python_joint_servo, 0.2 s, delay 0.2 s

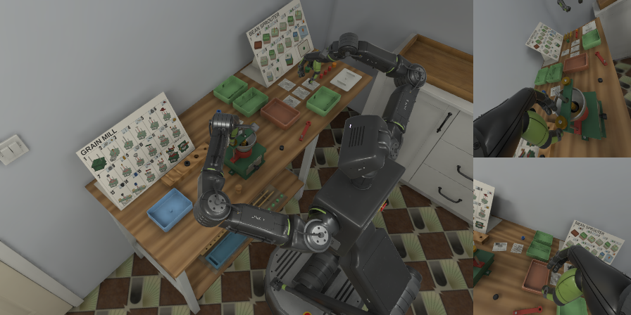R joints 146 72 -111 108 -82 81 -128, 439 -318 317, 4 26 -97, 98 -18 0, 33, tips 15 23 125, 24 71 125, 6 71 125, -10 41 66, -21 39 60. L joints 118 36 -101 94 112 -57 1, 501 56 234, 0 0 -100, -56 83 0, 34, tips 15 -22 125, 24 -71 126, 6 -72 125, -10 -40 66, -21 -39 60. Torso joints 335. Base. Camera -87 681 1287, 40 -43 -81, -75 -66 -1
right.servo_j([2.542, 1.256, -1.933, 1.893, -1.432, 1.406, -2.232])
right.gripper.move(0.033)
right.move_thumb(0.015, 0.023, 0.125)
right.move_index(0.024, 0.071, 0.125)
right.move_middle(0.006, 0.071, 0.125)
right.move_ring(-0.010, 0.041, 0.066)
right.move_little(-0.021, 0.039, 0.060)
left.servo_j([2.059, 0.622, -1.765, 1.643, 1.956, -0.989, 0.021])
left.gripper.move(0.034)
left.move_thumb(0.015, -0.022, 0.125)
left.move_index(0.024, -0.071, 0.126)
left.move_middle(0.006, -0.072, 0.125)
left.move_ring(-0.010, -0.040, 0.066)
left.move_little(-0.021, -0.039, 0.060)
torso.move(0.335)
base.move(0.000, 0.000, 0.000)

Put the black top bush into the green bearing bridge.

right.move_thumb(0.015, 0.024, 0.125)
right.move_index(0.024, 0.070, 0.126)
right.move_ring(-0.010, 0.041, 0.065)
left.servo_j([2.059, 0.621, -1.765, 1.641, 1.957, -0.991, 0.020])
left.gripper.move(0.044)
left.move_thumb(0.014, -0.008, 0.127)
left.move_index(0.021, -0.087, 0.128)
left.move_middle(0.005, -0.055, 0.112)
